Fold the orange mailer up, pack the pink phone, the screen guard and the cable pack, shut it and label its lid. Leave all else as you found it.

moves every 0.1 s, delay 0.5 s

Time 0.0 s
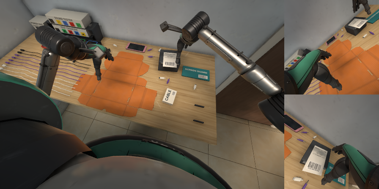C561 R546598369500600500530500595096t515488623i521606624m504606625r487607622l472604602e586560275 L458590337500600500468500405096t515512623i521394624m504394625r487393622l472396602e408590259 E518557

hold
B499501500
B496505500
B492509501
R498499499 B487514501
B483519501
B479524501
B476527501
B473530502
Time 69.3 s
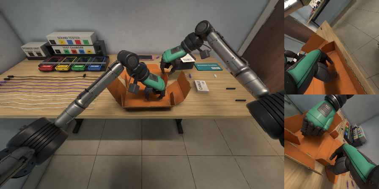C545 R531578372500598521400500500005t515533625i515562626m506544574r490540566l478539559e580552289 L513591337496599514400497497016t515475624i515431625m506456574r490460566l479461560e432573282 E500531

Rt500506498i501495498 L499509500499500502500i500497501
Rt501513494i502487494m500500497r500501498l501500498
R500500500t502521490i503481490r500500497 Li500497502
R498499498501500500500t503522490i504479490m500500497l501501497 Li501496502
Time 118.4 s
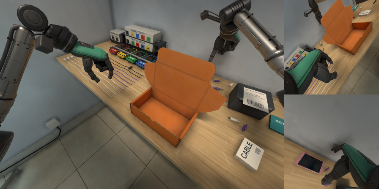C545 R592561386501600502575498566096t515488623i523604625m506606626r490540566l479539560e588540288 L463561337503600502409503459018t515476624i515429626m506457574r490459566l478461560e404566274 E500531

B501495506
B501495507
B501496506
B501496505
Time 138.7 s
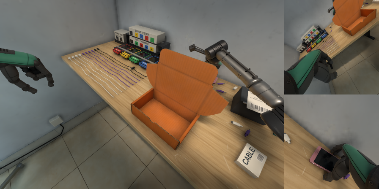C545 R591592390503600504565495576080t515499624i523596625m506593626r491540566l479540559e589554285 L418558320501600500425500433018t515476624i515429626m506457574r490459566l478461560e382563245 E500531

R510495504m499522492
R510497504t500502500i500496500m500508497
R510508505500499501500t500504500m500501499
R510519505m500500499e501501500
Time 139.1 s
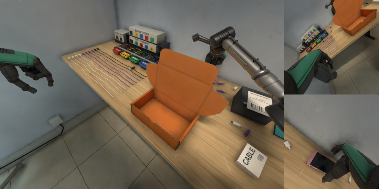C545 R591581389502600502564497576090t514493624i524599625m506596627r491540566l479540559e589550286 L418558320500600500425500433018t515476624i515429626m506457574r490459566l478461560e382563245 E500531

R510528503498499501500i500498500m501501499
R509530503t500506501i500496501m500500499r500500499l500500499
R508526503t500501499i501500500m500507499r500500501l500499500
R507522502i500501500m499510499
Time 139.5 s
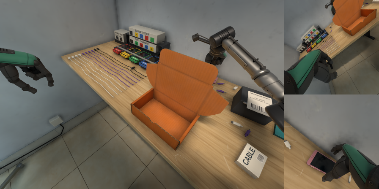C545 R591581389502600503565497576087t515495625i523598625m506596626r491540566l479540559e589550286 L418558320500600500425500433018t515476624i515429626m506457574r490459566l478461560e382563245 E500531

R508516502t500498499m499513499l500500501
R508510502t500498500m499513499
Rm499513498
Rm499513497
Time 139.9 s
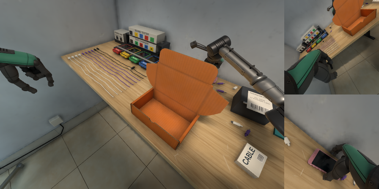C545 R591589390504600505563493577074t515500625i523593626m507586626r491540565l479540559e590552285 L418558320500600500425500433018t515476624i515429626m506457574r490459566l478461560e382563245 E500531

R508504502t501496500i500502500m499515497
R508492502t501492500i500505500m499519496
R509478503t501491499i500504500m499520496
R509463504t500496500m499520495
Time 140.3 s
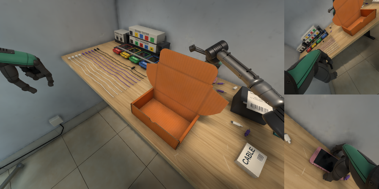C545 R591592390504600505563494577077t515500624i524594625m507590626r491540566l479539560e590554285 L418558320501600500425501433018t515476624i515429626m506457574r490459566l478461560e382563245 E500531

R509459503t500501500m499521494
R509471503m499522493
Rt500502500m498523493
Rm498522493
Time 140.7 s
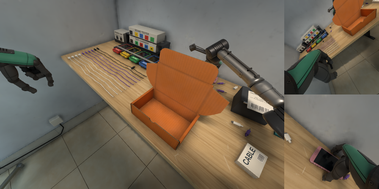C545 R591592390503600503563495578083t515497625i524597625m507593626r491540566l479539560e590553285 L418558320500600500425500433018t515476624i515429626m506457574r490459566l478461560e382563245 E500531

Rm499523493
R508496502t500503500i500497500m500509497
R501501494t500504501i500498501m500502499r500500499
R495508486t500509501i500496501m500497499r500500497l500500498
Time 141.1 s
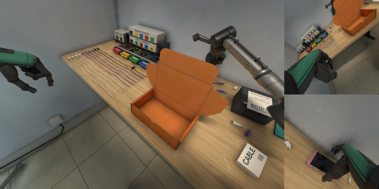C545 R591580389502600502563497578088t515494625i524599625m507595626r491540566l479539560e590549286 L418558320500600500425500433018t515476624i515429626m506457574r490459566l478461560e382563245 E500531

R492520486t500514501i500494501m500491500l501500497
R493526491499500501500t500513501i500494500m500491500r500500497
R497523496t500494499i500502499m500501500r499500502l500500502e501507496
R498517498i500504499l500500502e502503497
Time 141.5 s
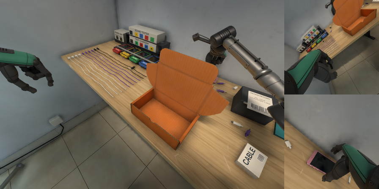C545 R590580389503600503563496577086t515496625i523597626m507597626r491540566l479539560e590549285 L418558320500600500425500433018t515476624i515429626m506457574r490459566l478461560e382563245 E500531

R496508494r500500502
R492504490r500500501
R490503488
R489503487m500497501
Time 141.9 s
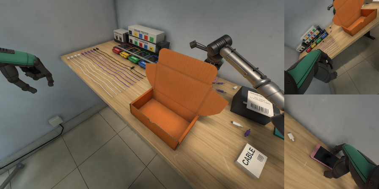C545 R588589384502600502564497577067t516509626i523591626m506591625r491540563l479539557e593554282 L418558320500600500425500433018t515476624i515429626m506457574r490459566l478461560e381563244 E500531

R489503486m500496501
R490502487m500495501
R494502492m500494501
Rm500494501
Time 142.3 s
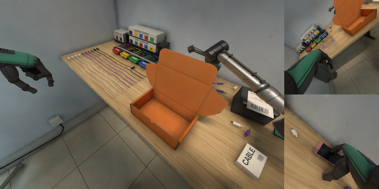C545 R586591382502600503564496577085t515498625i524596626m506599625r490540566l479539559e594556280 L418558320500600500425500433018t515476624i515429626m506457574r490459566l478461560e382563244 E500531

hold
Rm500495501
R500501500m500495501
R504492502500500500500
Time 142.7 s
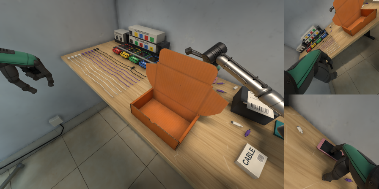C545 R582591377502600503564496577085t515497625i524596626m506598625r490540566l479539559e597558277 L418558320500600500425500433018t515476624i515429626m506457574r490459566l478461560e382563244 E500531

R511483504501500499500
R523481510504500497500m500500499
R529487512505500496500m500503499
R521495509
hold
Rm500501500
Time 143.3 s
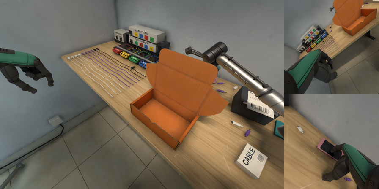C545 R582590377503600503564496577082t515497625i524596626m506594626r490540566l479539559e597557277 L418558320500600500425500433018t515476624i515429626m506457574r490459566l478461560e381563244 E500531

hold
R500499499
hold
Rt506504501i500504499m500501500
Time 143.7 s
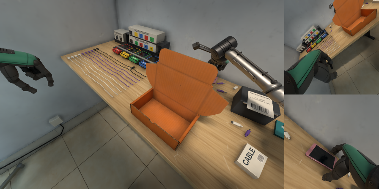C545 R591585381506600508563490577083t515497625i524596626m506595625r490540566l479539559e598555277 L418558320500600500425500433018t515476624i515429626m506457574r490459566l478461560e381563244 E500531

Rt535524499i501517495m500512500r500499508l500500502
Rt555552485i502529488m499531495r498512538l499500516
Rt550575466i502535480m498544487r494557553l492524542
Rt514581453i502531477m498539482r493600525l481567535
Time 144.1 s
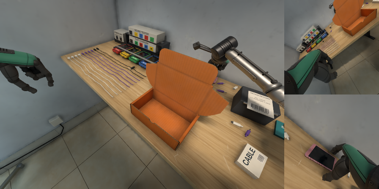C545 R592585381507599508563490577083t515497625i524596626m506596625r490540566l479539559e598555277 L418558320500600500425500433018t515476624i515429626m506457574r490459566l478461560e381563244 E500531

Rt488560462i501520483m499527482r495588498l480581509
Ri501506495m500514491r498549481l488553492
Rt488511494m500510494r500513490l498517491
Rt493498505i502497503m501483506r500500501l501501499
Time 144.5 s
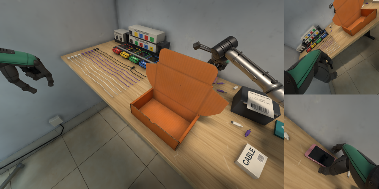C545 R592585381507599508563490577081t536509626i524606623m506603626r490539571l479539560e598555277 L418558320500600500425500433018t515476624i515429626m506457574r490459566l478461560e381563244 E500531

Rt492489513i502491507m501431498r503452512l502479510
Rt485482517i501479513m501408460r506412485l512437502
Rt479481513i501483510m501430439r506414450l517424470
Rt482487507i502487507r504454439l513446455
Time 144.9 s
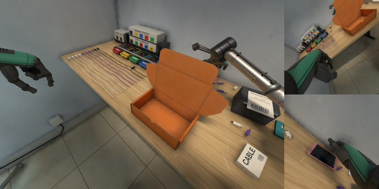C545 R590586380506600507563491577019t563599576i525635606m504633619r483632609l460614593e599555277 L418558320500600500425500433018t515476624i515429626m506457574r490459566l478461560e382563245 E500531

Rt490494502i502494503l507483460
Rt497498500i501497501m500500494l503500486
Rt500498500m500501498r500500496l501501495
R501506502
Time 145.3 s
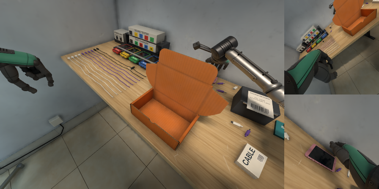C545 R592585381507599508564490577000t551592588i527624614m505565618r486584621l466590603e598555277 L418558320500600500425500433018t515476624i515429626m506457574r490459566l478461560e381563244 E500531

R501515504501500500500
R501520504t499499500l500500498
R500518503
R500514501
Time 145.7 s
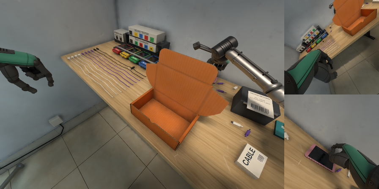C545 R592585381507599508563490577000t533580594i529611621m505539566r490538561l478536558e598555277 L418558320500600500425500433018t515476624i515429626m506457574r490459566l478461560e381563244 E500531

R498511498
R496508494l500501500
R493503491
R490500488
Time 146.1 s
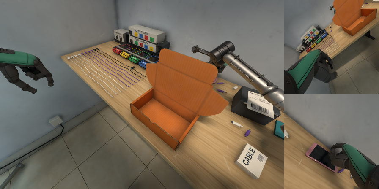C545 R592589382507599508563489577000t533578594i529610621m505540564r490537559l478537556e597557277 L418558320500600500425500433018t515476624i515429626m506457574r490459566l478461560e381563244 E500531

R489500486
R489500486e508500493
R489500487i500498501
R492490493
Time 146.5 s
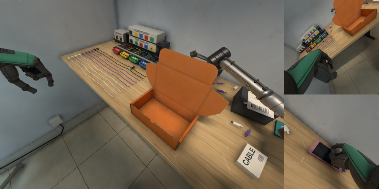C545 R592595382507599509563489577000t533578594i529610621m505540564r490537558l478537555e597559276 L418558320500600500425500433018t515476624i515429626m506457574r490459566l478461560e381563244 E500531

R496476501498499501500i500497501
R499464512497500503500i500499500
R500459521495500504500
R500468519495500504500
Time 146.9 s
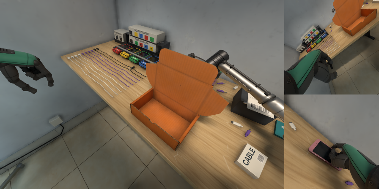C545 R588595377507599509563489576000t533578594i529611621m505540564r490537558l478538555e600560273 L418558320500600500425500433018t515476624i515429626m506457574r490459566l478461560e381563244 E500531

R499484509i500501500
R500497501
hold
hold
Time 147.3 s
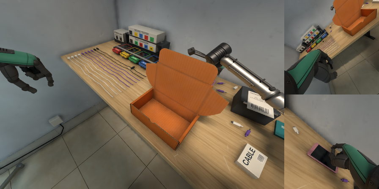C545 R585587377505600507563492577000t533578594i529609622m505540564r490537558l478538555e599557276 L418558320500600500425500433018t515476624i515429626m506457574r490459566l478461560e381563244 E500531

hold
hold
R500500501
hold
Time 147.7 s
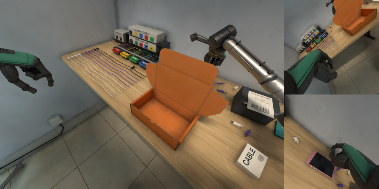C545 R584579381501600502563498577000t533578594i529610621m505540564r490537558l478538555e594552281 L418558320500600500425500433018t515476624i515429626m506457574r490459566l478461560e382563244 E500531

hold
hold
Rt500498503
Rt499484517i498499501m500498514r500500501
Rt493450532i496497502m500513543l501500501
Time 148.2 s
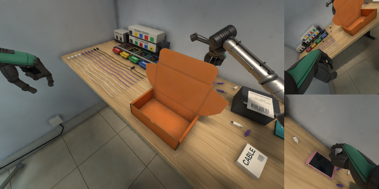C545 R585579381502600502563497577000t533578594i529610621m505540564r490537558l478538555e594552281 L418558320500600500425500433018t515476624i515429626m506457574r490459566l478461560e381563244 E500531

Rt487426528i495494503m500547558r500501505l501500503
Rt487433514m501558545l501501503
Rt489458500i498498501m501548519r500503506l501500502
Rt493476495m501523502l500500501
Ri500501500m500515500l500500501
hold
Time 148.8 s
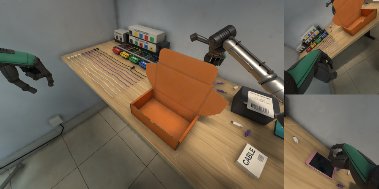C545 R585579382502600502563497577000t532570604i528610622m505538572r490537559l478538555e594552281 L418558320500600500425500433018t515476624i515429626m506457574r490459566l478461560e381563244 E500531

Rm500506500l501501501
hold
R500504500500501500500t500505501i500495501m500495499
R500513501500504500500t500510501i500490501m500490500l500500501
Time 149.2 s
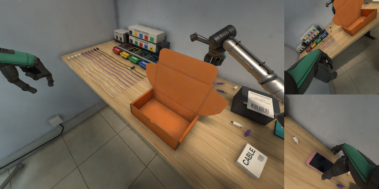C545 R585579382502600502563497577091t517495625i523605624m506597625r490540565l479538558e594552281 L418558320500600500425500433018t515476624i515429626m506457574r490459566l478461560e381563244 E500531

R500519502500505500500t500507502i500496501m500496500
R500520502500505500500t500503500i500499500m500498500
R500518501500504500500t500501500i500501500m500499500
R501516500t500507500i500496500m500496500r500500499l500500499
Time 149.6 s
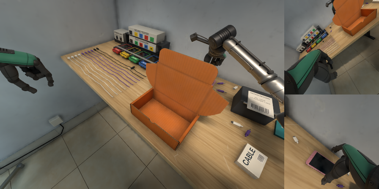C545 R585579382502600502563497577096t515488623i524606624m506606626r490540566l479539559e594552281 L418558320500600500425500433018t515476624i515429626m506457574r490459566l478461560e381563244 E500531

R500514500t500501500i500499500m500498500r500499500l501500500
R500514500t500502500m500499500r500499500
R500511500t500498500i500499500m500499500r500500501
hold
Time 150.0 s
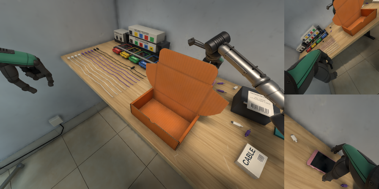C545 R585584382502600502567497574089t515496625i524599626m506599625r490540566l479539560e592554282 L418558320500600500425500433018t515476624i515429626m506457574r490459566l478461560e381563244 E500531

R500503499t500499500
hold
Rr500500499
Rt500503500i500496500m500495500
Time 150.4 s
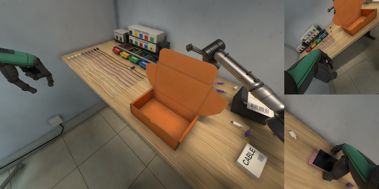C545 R585591383502600502569497572083t515499625i524597626m506597625r490540566l479539559e591557282 L418558320500600500425500433018t515476624i515429626m506457574r490459566l478461560e381563244 E500531

R499502500
Rm500495500
Rt500504500i500497500m500495500
Rt500504500i500497500m500495500
Rt500505500i500497500m500495500
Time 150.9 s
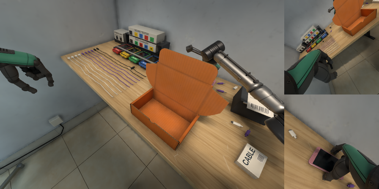C545 R585592383501600502569498572082t515499625i523596626m506596625r490540566l479539560e591557282 L418558320500600500425500433018t515476624i515429626m506457574r490459566l478461560e381563244 E500531

R500501501i500496500m501500500
Rt500506500m500502500
Rt501506500i500496500m500502500
Rt501506500i500496500
